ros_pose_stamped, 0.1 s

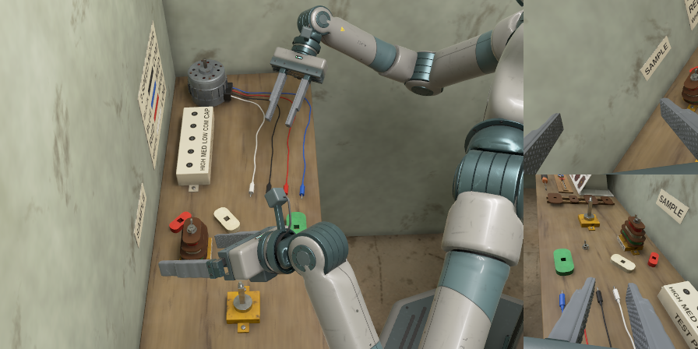R 597 -33 156, -2 86 -50, 100 5 5, 41. L 496 498 315, 87 1 -49, -22 -89 -40, 128. Base. Camera 31 1073 1257, 34 -60 -72, -89 -45 -5
right_pose: {position: {x: 0.5965, y: -0.0329, z: 0.1556}, orientation: {x: -0.588, y: -0.637, z: -0.360, w: 0.345}}
right_gripper: {position: 0.0411}
left_pose: {position: {x: 0.4964, y: 0.4979, z: 0.3151}, orientation: {x: -0.841, y: 0.200, z: -0.488, w: 0.123}}
left_gripper: {position: 0.1280}
base: {forward: 0.0000, left: 0.0000, turn_left: 0.000}

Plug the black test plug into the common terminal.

right_pose: {position: {x: 0.5958, y: 0.0096, z: 0.1131}, orientation: {x: -0.531, y: -0.699, z: -0.299, w: 0.374}}
right_gripper: {position: 0.0321}
left_pose: {position: {x: 0.4964, y: 0.4976, z: 0.3151}, orientation: {x: -0.840, y: 0.200, z: -0.488, w: 0.123}}
base: {forward: 0.0001, left: 0.0000, turn_left: 0.001}
